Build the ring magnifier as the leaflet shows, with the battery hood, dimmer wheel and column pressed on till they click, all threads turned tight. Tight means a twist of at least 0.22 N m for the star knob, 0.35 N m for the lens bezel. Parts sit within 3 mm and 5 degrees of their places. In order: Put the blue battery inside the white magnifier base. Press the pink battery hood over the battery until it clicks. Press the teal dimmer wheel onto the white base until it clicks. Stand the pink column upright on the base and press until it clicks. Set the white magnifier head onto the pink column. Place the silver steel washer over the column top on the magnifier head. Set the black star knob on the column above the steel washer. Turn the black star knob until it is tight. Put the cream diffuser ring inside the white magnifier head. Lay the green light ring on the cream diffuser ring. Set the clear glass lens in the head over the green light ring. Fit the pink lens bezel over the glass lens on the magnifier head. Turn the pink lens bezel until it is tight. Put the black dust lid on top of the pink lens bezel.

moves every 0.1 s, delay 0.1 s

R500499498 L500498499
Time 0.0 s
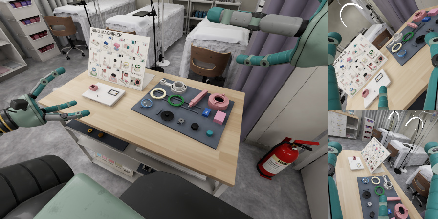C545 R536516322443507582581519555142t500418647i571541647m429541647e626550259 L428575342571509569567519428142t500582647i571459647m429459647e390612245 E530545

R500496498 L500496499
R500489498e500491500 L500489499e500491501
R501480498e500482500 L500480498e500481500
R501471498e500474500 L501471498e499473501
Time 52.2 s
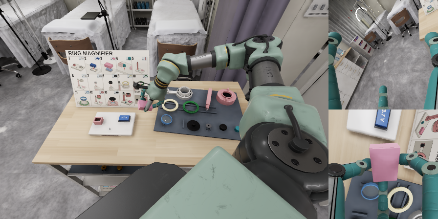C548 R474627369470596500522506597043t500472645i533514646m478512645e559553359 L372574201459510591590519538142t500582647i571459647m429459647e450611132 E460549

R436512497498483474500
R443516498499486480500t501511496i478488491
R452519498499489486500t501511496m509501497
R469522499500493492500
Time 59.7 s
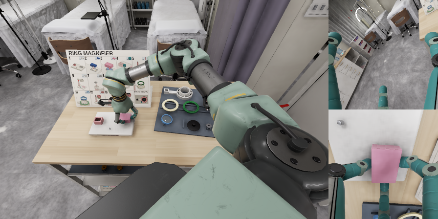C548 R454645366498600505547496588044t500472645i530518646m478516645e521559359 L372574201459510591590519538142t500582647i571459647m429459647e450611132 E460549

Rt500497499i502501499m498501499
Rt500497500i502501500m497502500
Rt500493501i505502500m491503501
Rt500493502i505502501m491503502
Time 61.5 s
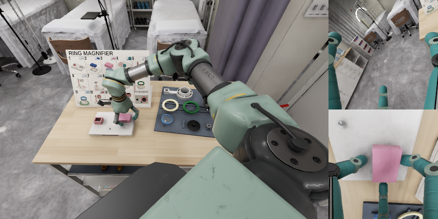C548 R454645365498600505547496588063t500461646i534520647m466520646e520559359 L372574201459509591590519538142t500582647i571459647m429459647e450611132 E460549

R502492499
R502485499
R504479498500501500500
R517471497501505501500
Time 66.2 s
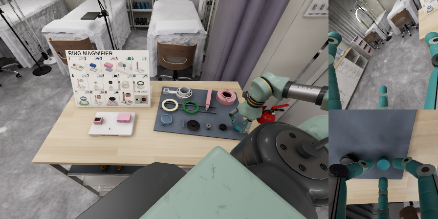C548 R591645353500600499581500441037t500474647i523513647m477513646e626557299 L372574201459509591590519538142t500582647i571459647m429459647e449611132 E460549

R500511499
R500505499
hold
Rt500504500i496498500m503498500
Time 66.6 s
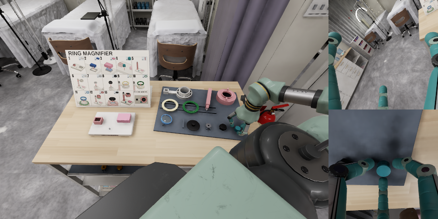C548 R591648353500600500581500441037t500474647i523513647m477513646e626559300 L372574201459509591590519538142t500582647i571459647m429459647e449611132 E460549

Rt500508500i493496500m507496500
Rt500504499i494497498m505497498
Rt500502500i497499500m502499500
Rt500504500i496498500m504498500
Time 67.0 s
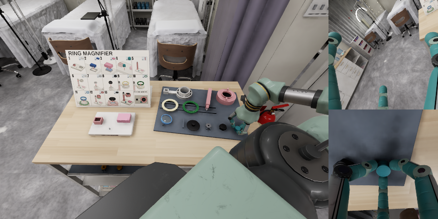C548 R591648353500600500581500441025t500479646i518510646m482510646e626559300 L372574201459509591590519538142t500582647i571459647m429459647e449611132 E460549

Rt500503499i496498499m504498499
Rt500508496i489493494m511494494
Rt500513493i483490489m517490490
Ri483490490
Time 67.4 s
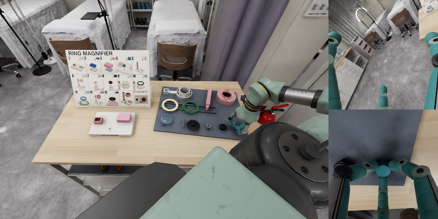C548 R591648353500600500581500441021t500482646i516509645m484509645e626559300 L372574201459509591590519538142t500582647i571459647m429459647e449611132 E460549

Ri484491491m516492491
hold
hold
R500494500
R500489500
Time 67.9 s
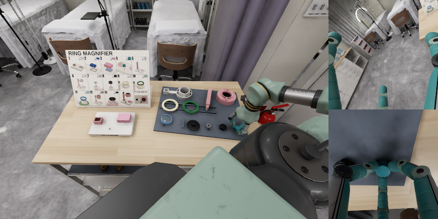C548 R591648353500600500581500441020t500482645i515509645m484508645e626559300 L372574201459509591590519538142t500582647i571459647m429459647e449611132 E460549

R500482499
R496476499501501500500
R480469499502501499500
R460466499503501498500e496496512
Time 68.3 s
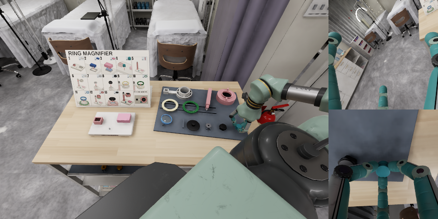C548 R589641353500600501580501441020t500482645i515509645m484508645e626556298 L372574202459509591590519538142t500582647i571459647m429459647e449611132 E460549

R439472498505501498500e491498526
R428481499508502498500i486490491e484501539
R423489498510502498500e477501550
R424493498511502499500
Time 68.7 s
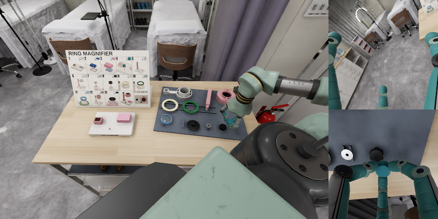C548 R571634353502600507580502440020t500482645i515509645m484508645e622556310 L372574202459509591590519538142t500582647i571459647m429459647e449611133 E460549

R424495497511502502500
R424497497510502504500
R422497498507502506500
R420497498504502507500
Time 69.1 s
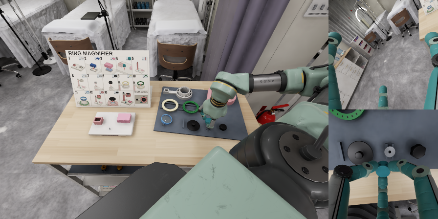C548 R542632353501598520578512439020t500482645i515509645m484508645e608554331 L372574201459510591590519538142t500582647i571459647m429459647e449611132 E460549

R419498498501503507500
R418498498500503507500e425490556
R418498498499503507500e421493548
R419498498499502507500e422496539
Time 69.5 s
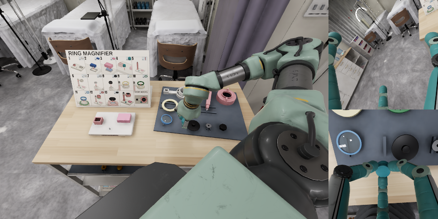C548 R518632352495598521575518437020t500482645i515509645m484508645e583551351 L372574201459510591590519538142t500582647i571459647m429459647e449611132 E460549

R419499497498502507500e423499531
R419499498497502506500e423502524
R418499498495503503500
R418499499492503501500
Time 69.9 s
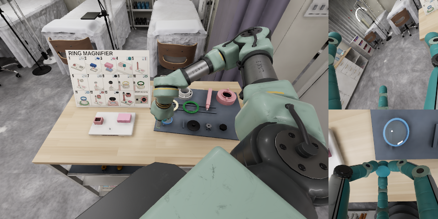C548 R486632352489598518572521434020t500482645i515509645m484508645e556550360 L372574201459510591590519538142t500582647i571459647m429459647e450611132 E460549

R417499499490502498500
R418500499489502496500
R419501499490502494500
R422502499491502493500
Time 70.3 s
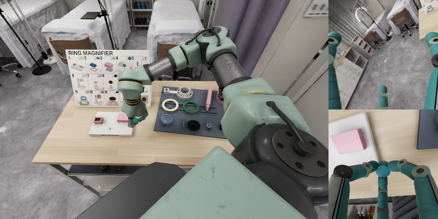C548 R462632352493599508571511430020t500482645i515509645m484508645e528552361 L372574201459510591590519538142t500582647i571459647m429459647e450611132 E460549

R431505498493501494500
R442509498495501496500i486490492m517493491
R462514499
R479518500
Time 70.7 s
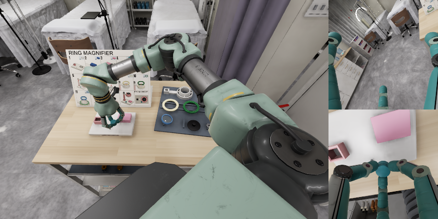C548 R439635351500600500570500429020t500482645i515509645m484509645e506556354 L372574201459510591590519538142t500582647i571459647m429459647e450611132 E460549

R493514501
hold
hold
hold
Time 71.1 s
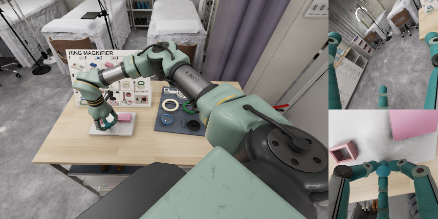C548 R436639351500600500570500428020t500482645i516508645m484509645e503558353 L372574201459510591590519538142t500582647i571459647m429459647e450611132 E460549

hold
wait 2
R503499500
hold
Rt500513494i485491492m516492492
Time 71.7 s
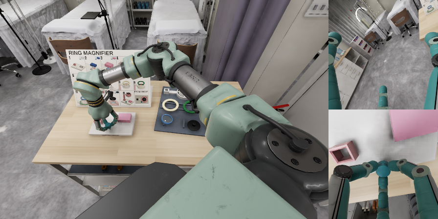C548 R436639351500600500570500428020t500482645i516508645m484509645e503558353 L372574201459509591590519538142t500582647i571459647m429459647e450611132 E460549

hold
hold
hold
R501500500
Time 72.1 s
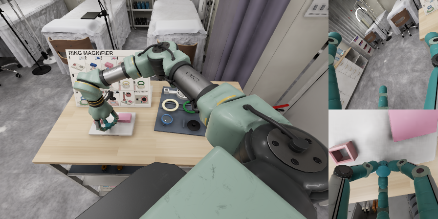C548 R436640351500600500570500428020t500482645i516509645m484509645e503559353 L372574201459509591590519538142t500582647i571459647m429459647e450611132 E460549

R501501500
R501502500
R501503500
R501504500
R501505500
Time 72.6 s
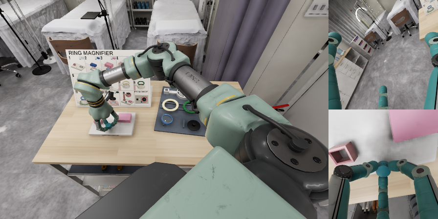C548 R436641351500600500570500428020t500482645i516509645m484509645e503559353 L372574201459509591590519538142t500582647i571459647m429459647e450611132 E460549

R501505499
R502506499
R502506499
R502505500m516491491
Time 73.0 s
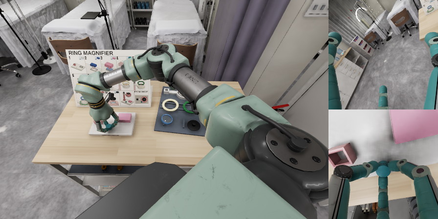C548 R436643351500600500570500428020t500482645i516509645m484509645e503561353 L372574201459509591590519538142t500582647i571459647m429459647e450611132 E460549

hold
hold
hold
hold
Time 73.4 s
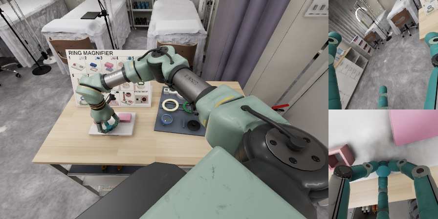C548 R436644351500600500570500428020t500482645i516509645m484509645e503562353 L372574201459510591590519538142t500582647i571459647m429459647e450611132 E460549

R501499500t500515492i482488489m519489488
R501501500t500522487i474484482m527485481
R501504500t500523487i473483481m528484480
R501507500
R501509500t500522487i473483480m528484480
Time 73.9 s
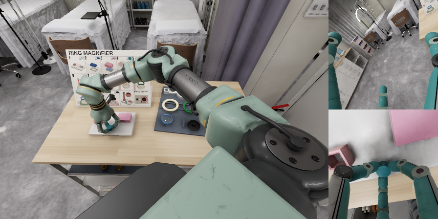C548 R436645351500600500570500428019t500483645i515509645m484509645e502562353 L372574201459509591590519538142t500582647i571459647m429459647e450611132 E460549

R501510500
R501511500
hold
Rt500521488i472483479
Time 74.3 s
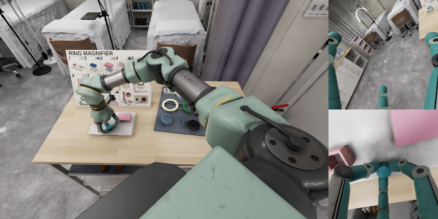C548 R435645352499600500570500428019t500484644i515510645m485509644e502563353 L372574202459509591590519538142t500582647i571459647m429459647e449611133 E460549

hold
hold
R501498500
R502496500t500516492i478486486m522487486
Rt500506497i492495496m508495496
